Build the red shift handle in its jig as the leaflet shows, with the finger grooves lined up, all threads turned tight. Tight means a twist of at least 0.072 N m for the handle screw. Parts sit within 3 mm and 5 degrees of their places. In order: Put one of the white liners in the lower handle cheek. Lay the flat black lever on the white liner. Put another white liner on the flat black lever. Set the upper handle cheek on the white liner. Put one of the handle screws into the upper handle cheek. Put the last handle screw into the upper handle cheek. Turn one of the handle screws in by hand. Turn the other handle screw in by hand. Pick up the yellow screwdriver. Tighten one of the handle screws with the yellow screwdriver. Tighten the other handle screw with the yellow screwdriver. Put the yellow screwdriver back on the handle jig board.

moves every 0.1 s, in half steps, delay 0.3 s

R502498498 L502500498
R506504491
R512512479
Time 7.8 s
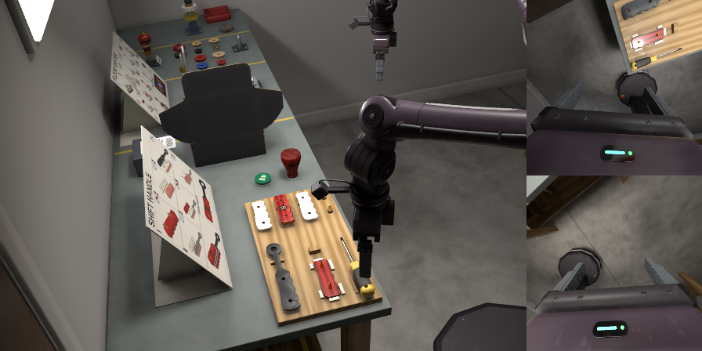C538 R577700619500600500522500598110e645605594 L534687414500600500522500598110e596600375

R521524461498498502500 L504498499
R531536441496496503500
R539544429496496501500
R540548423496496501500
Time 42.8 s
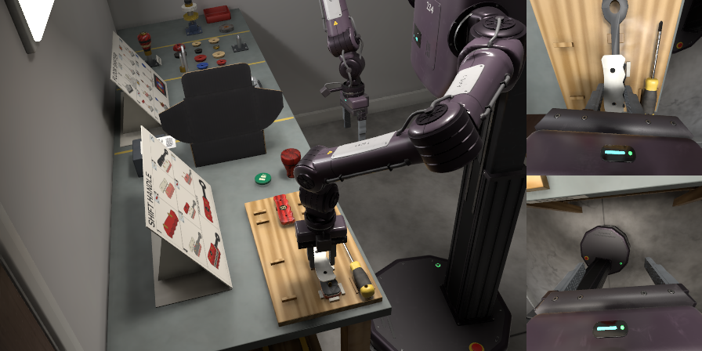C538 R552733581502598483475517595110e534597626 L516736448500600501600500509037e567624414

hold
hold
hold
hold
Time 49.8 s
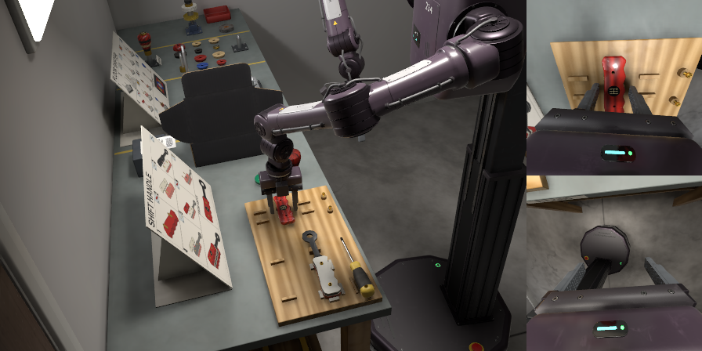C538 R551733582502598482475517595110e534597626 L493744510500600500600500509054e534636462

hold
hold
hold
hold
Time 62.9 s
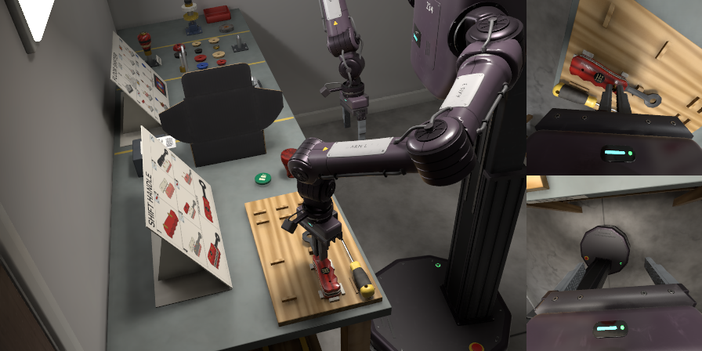C538 R551733581502598483475517595110e534597626 L514734456502600497443503582008e564632416

L502506500
hold
hold
hold
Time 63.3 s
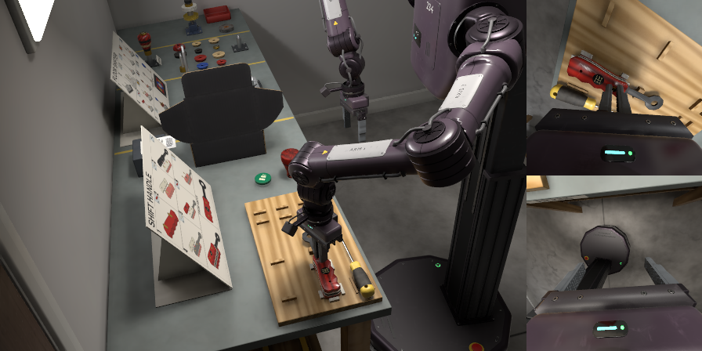C538 R551733581502598483475517595110e534597626 L514736456501600497444503582008e564632417

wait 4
L502504502
L502508502500506500500
L502506500500534500500
L502502500500564500500
L502502500500588500500
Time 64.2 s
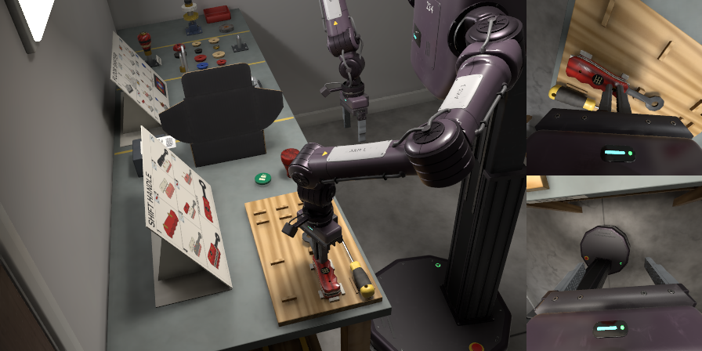C538 R551733581502598483475517595110e534597626 L514737456501600497445503583008e564633417

L502502500500604500500
L502502502498610500500e492484502
L502502502498612500500
L502502502500612500500
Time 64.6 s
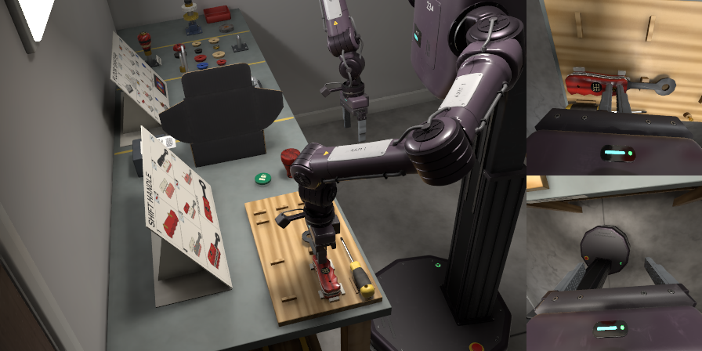C538 R551733581502598483475517595110e534598626 L514737456500600497504503600008e564631417

L502502502500612500500e494482501
L502502502500612500500
L502502502500612500500
L502502502500610500500
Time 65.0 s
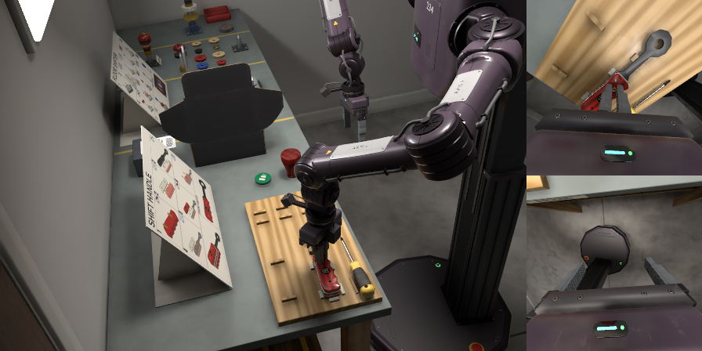C538 R551733581502598483475517595110e534597626 L514737456497600498577503563008e563627416

L502502502500610500500e489484506
L502502502498612502500
L504502501498610502500e494492503
L504502501500610500500
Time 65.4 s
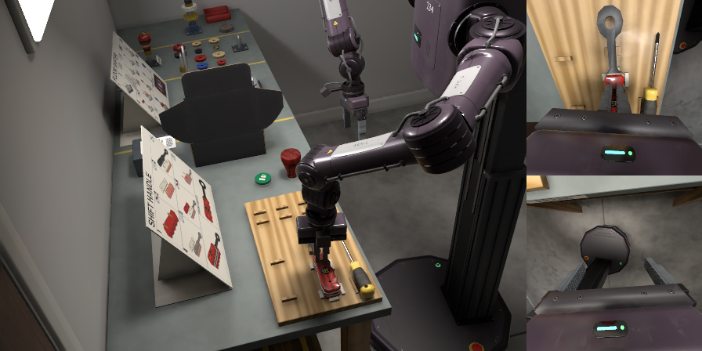C538 R551733581502598483475517595110e534597626 L514737456497600501599503484008e562624416

L504502501500610500500e498508502
L504502501500612500500
L504502501500612500500e493504505
L504502501500610500500
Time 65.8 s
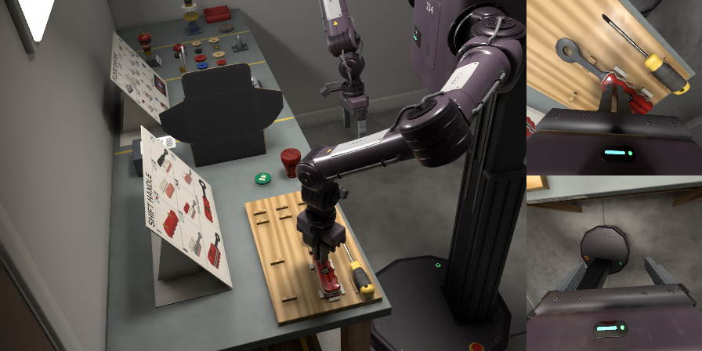C538 R551733581502598483475517595110e534598626 L514737456498600503563503422008e562622417

L504502501500610500500e489504508
L504502501498612500500
L504502501498610500500e491506508
L504502501500610500500
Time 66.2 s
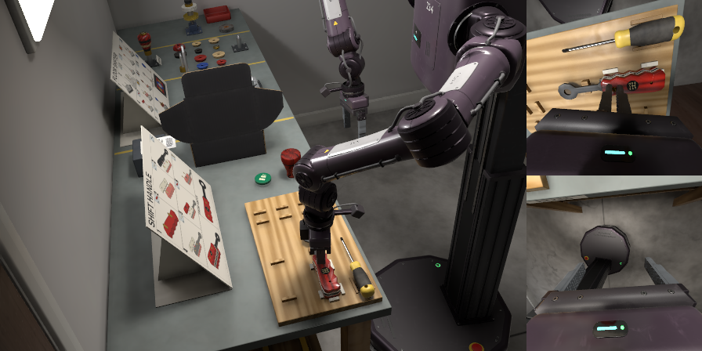C538 R551733581502598483475517595110e534597626 L514737456501600503473503404008e561623418

L504502499500610500500e489504508
L504502499500612500500
L504502499500608500500
L504502499500598500500
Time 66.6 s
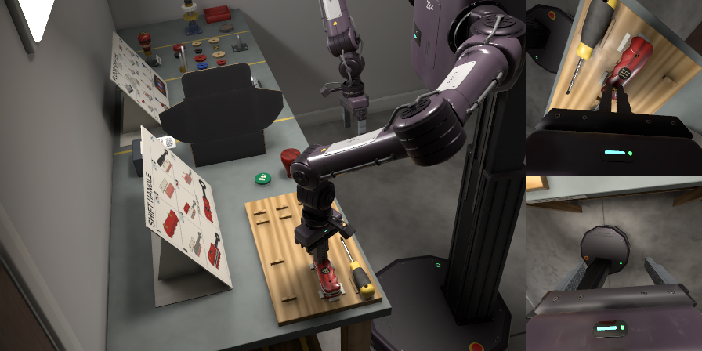C538 R551733581502598483475517595110e534598626 L514737456503600501410503456008e559623419

L504502499500580500510
L502502500498546500508
hold
L502502500500502500500
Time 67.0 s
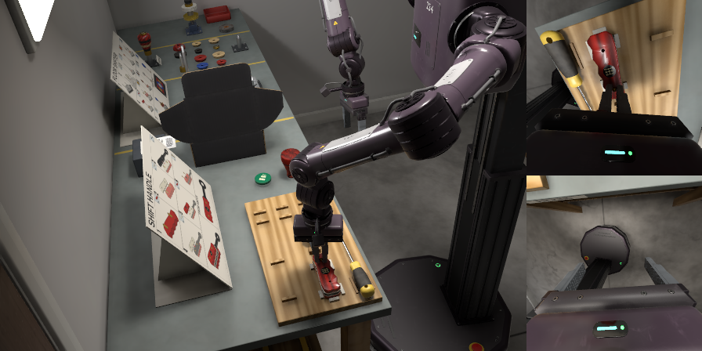C538 R551733582502598483475517595110e534597626 L514737456503600500402503521008e557621420

hold
hold
L502496502500496500506
L502486502500482500500
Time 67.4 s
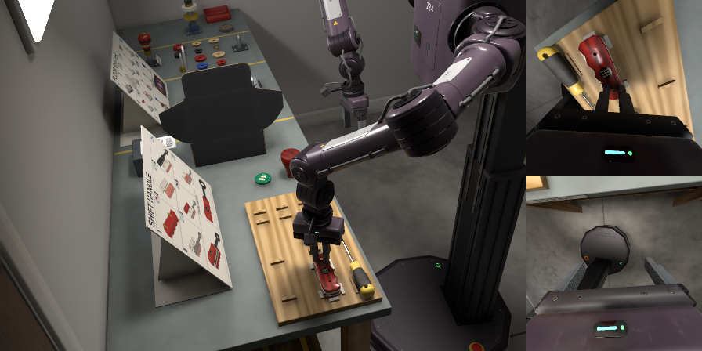C538 R551733581502598483475517595110e534598626 L514738456503600499406503534016e556620421

L503478507500462500500
L509478525500436500500
L513484544500414502500
L513492559500404502500
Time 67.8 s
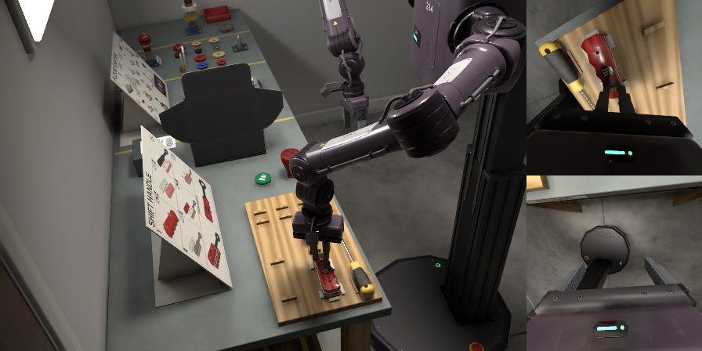C538 R551733581502598483475517595110e534597626 L514735457503600499402503520016e558620420

L515498566500402500500
L513500569500402500500
L515500568500402500500e476524525
L515500566498402500500e475524527
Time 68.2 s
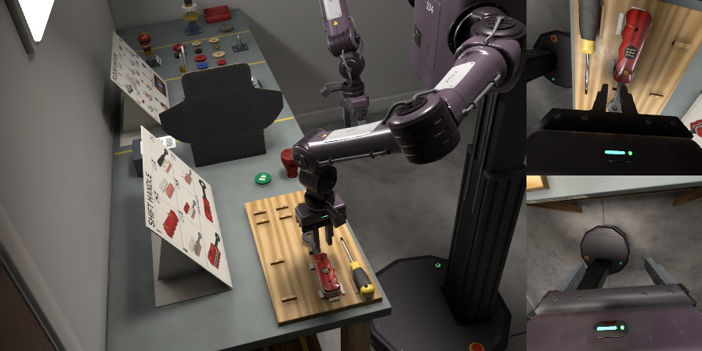C538 R551733581502598483475517595110e534597626 L517733469502600501412502452021e557624421

L515500566498402500500e475526529
L515500566500402500500e476526531
L515500566500402502500
L517500566498400500500
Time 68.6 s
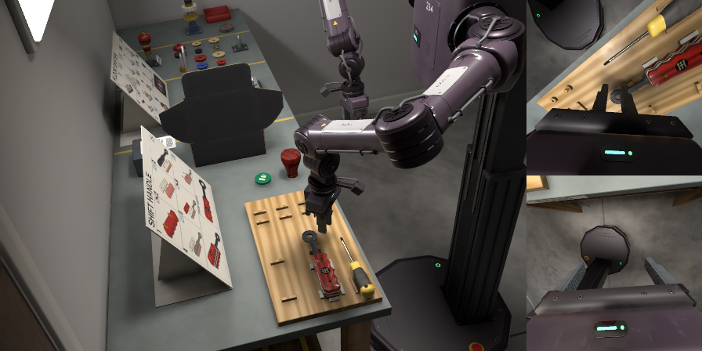C538 R551733581502598483475517595110e534597626 L519733482501600501460501408021e553628425

L515500566500402500500
L515506566500404500500
L514510560500410498500
L510516543500434498500
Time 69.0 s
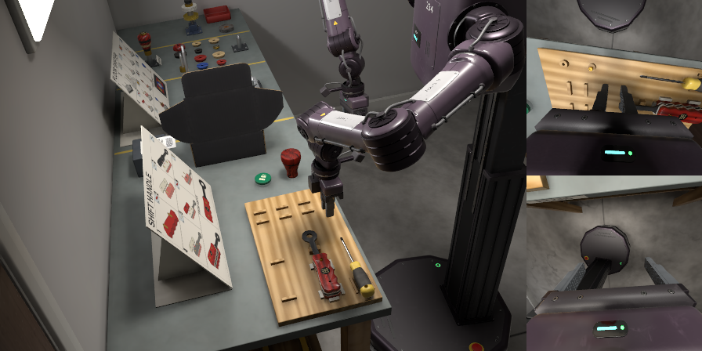C538 R551733582502598483475517595110e534597626 L522734498500600501542501409021e547637434

L506520521500464500500
L503514507500486502500
hold
L504498497500500500500
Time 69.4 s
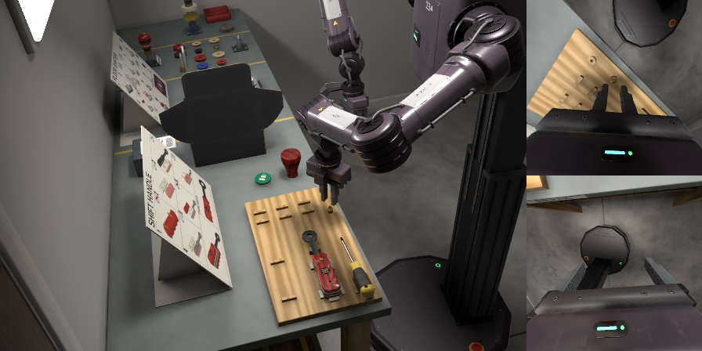C538 R551733582502598482475517595110e534597626 L524737508500600500579500439021e545643441

hold
hold
hold
hold
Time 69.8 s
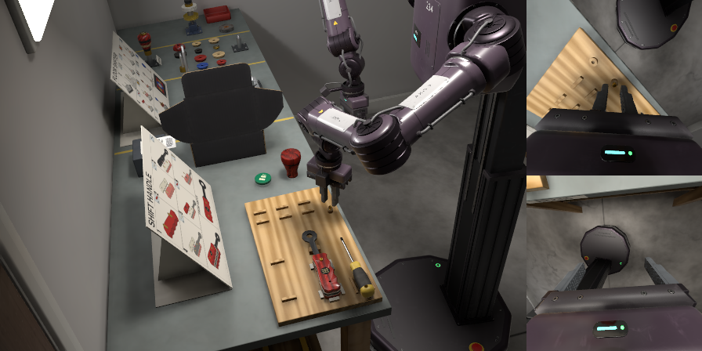C538 R551733582502598482475517595110e534597626 L524738509500600500581500442021e545644442

L502500498
hold
L504500497
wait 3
L502508500
L502516500
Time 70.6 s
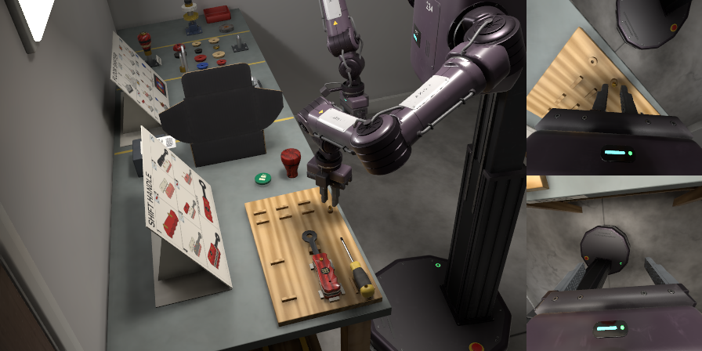C538 R551733582502598482475517595110e534597626 L525738508500600500581500442021e545644442

L502518500
L500516500500500500478
L502510500
hold
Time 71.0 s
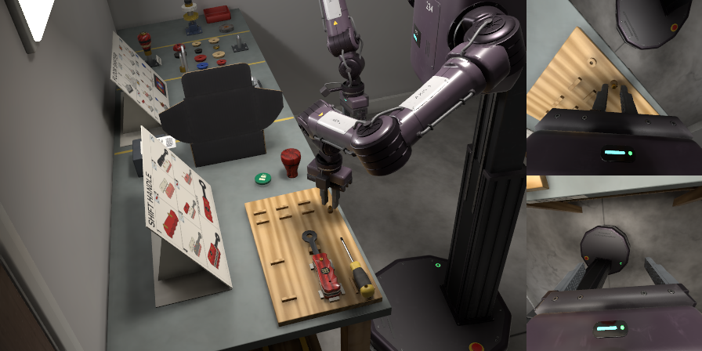C538 R551733582502598482475517595110e534598626 L525740508500600500581500442021e545645442

hold
hold
hold
hold
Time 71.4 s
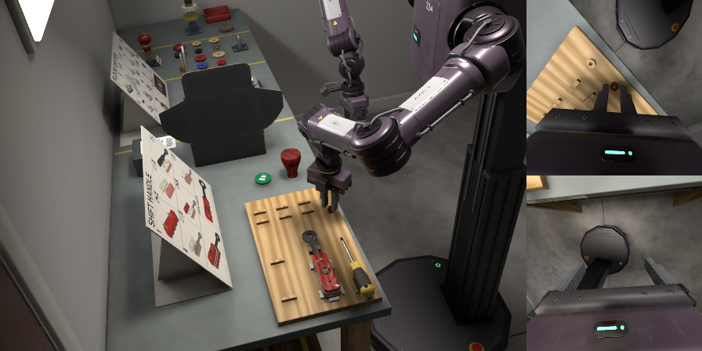C538 R551733582502598482475517595110e534597626 L524742508500600500581500442008e545646443

L502490500
L502482500e494486499
L502472500e493480497
L501462496500492500500e491468494
